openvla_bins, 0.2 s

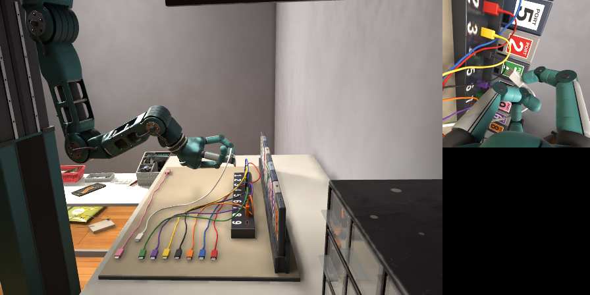R 36 37 974, 97 21 15, 26 -82 -51, 26, tips 0 30 107, 17 10 137, -14 8 137. Base. Camera 436, -3 -96 -27

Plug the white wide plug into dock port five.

139 147 121 91 129 144 20 128 128 128 128 128 128 128 128 128 128 128 128
